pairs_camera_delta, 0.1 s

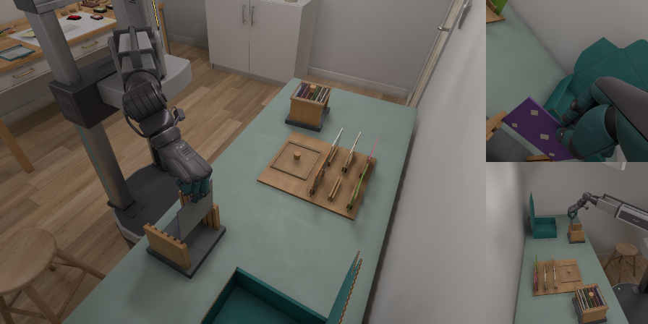R -109 76 684, -7 84 54, 87 31 -37, 0, tips 15 42 121, 23 53 121, 6 53 122, -7 29 67, -17 28 70. Base. Camera 747, 0 -73 -69

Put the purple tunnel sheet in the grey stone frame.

position x=+1 y=+4 z=+6 grip=+1 thumb thumb_x=+7 thumb_y=+40 thumb_z=-30 index index_x=-4 index_y=-21 index_z=-10 middle middle_x=-3 middle_y=-22 middle_z=-14 ring ring_x=-1 ring_y=+0 ring_z=+0 little little_x=+2 little_y=+1 little_z=+0 | base forward=+0 left=+0 turn_left=+0.0
